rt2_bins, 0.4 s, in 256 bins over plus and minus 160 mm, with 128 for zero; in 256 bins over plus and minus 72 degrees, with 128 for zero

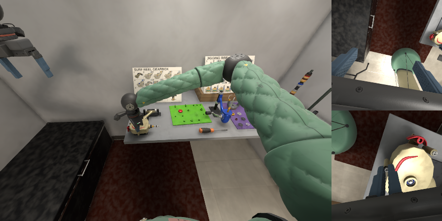R 585 139 885, 0 0 -100, 85 53 1, 7. L 603 498 1235, 0 0 -100, 0 -100 0, 110. Base. Head -4 41. Camera 128 -2 1428, 75 -5 -66, -7 -100 0

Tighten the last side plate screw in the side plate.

0 128 128 128 128 129 183 203 128 128 128 128 128 128 0 128 128 128 128 128
